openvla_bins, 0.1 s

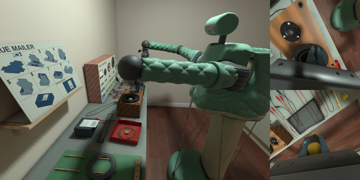R 114 -307 1483, -1 92 39, 46 -34 82, 29. L 20 13 1141, -1 92 40, 64 31 -70, 7. Base. Camera 1443, 1 -92 -40

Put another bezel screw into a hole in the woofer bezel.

128 128 128 128 128 128 44 128 130 129 128 128 128 0 128 128 128
